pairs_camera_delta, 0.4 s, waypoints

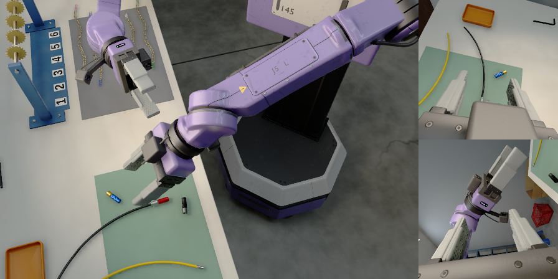R -116 -78 741, 51 72 -46, 0 54 84, 65. L -133 79 720, -67 57 47, -33 -80 51, 66. Camera 1571, 0 -54 -84

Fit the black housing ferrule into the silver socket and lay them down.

done
